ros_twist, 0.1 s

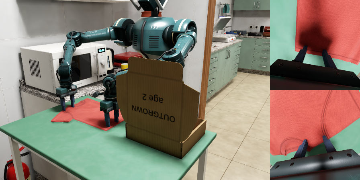R 496 -272 18, 0 0 -100, 100 1 0, 52. L 491 59 17, 0 1 -100, -100 0 0, 52. Base. Camera 1254 770 528, -76 -57 -32, -60 80 0

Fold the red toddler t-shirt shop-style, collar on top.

right_twist: {linear: {x: -0.001, y: -0.008, z: -0.025}, angular: {x: 0.00, y: 0.00, z: 0.00}}
right_gripper: {position: 0.052}
left_twist: {linear: {x: 0.003, y: 0.001, z: -0.023}, angular: {x: 0.00, y: 0.00, z: 0.00}}
left_gripper: {position: 0.052}
cmd_vel: {linear: {x: 0.000, y: 0.000}, angular: {z: 0.00}}
